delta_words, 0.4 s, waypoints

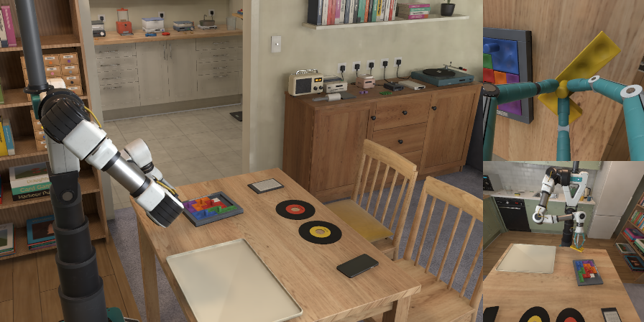R -301 963 1696, 28 94 19, -95 29 -5, 11, tips 0 -13 198, 10 6 199, -10 6 199. Base. Camera 1802, 0 41 91, 100 0 0

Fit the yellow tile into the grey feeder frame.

R right 102 up 18 away 99 tipnear 2 ccw 19 tipleft 3 close 11t500510496i484491494m516491493 B500500500
